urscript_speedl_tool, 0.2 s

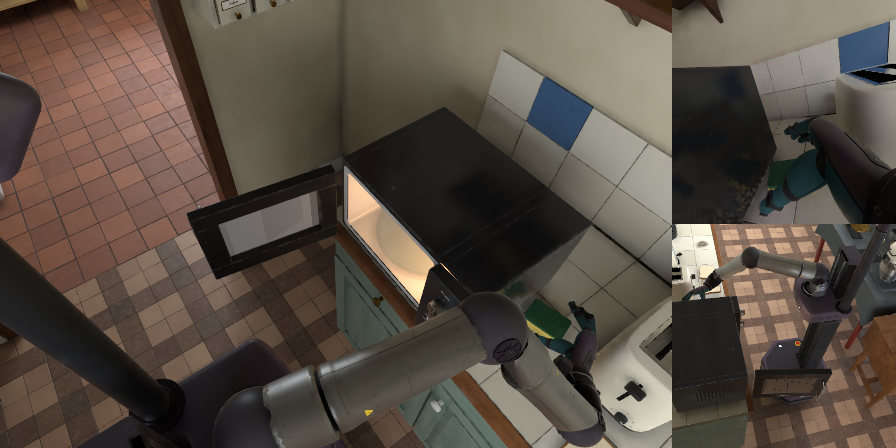R 455 935 412, -25 54 81, 85 -27 44, 96, tips 15 -12 123, 21 106 124, 4 106 125, -13 107 122, -28 104 102. Camera 1042, -1 81 59, 100 2 0

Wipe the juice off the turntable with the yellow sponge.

speedl(in_tool([-0.047, 0.051, 0.066, -0.03, -0.01, 0.03]), a=5)
rq_move(0)
set_thumb([0.000, 0.000, 0.000])
set_index([0.000, 0.000, 0.000])
set_middle([0.000, 0.000, 0.000])
set_ring([0.000, 0.000, 0.000])
set_little([0.000, 0.000, 0.000])
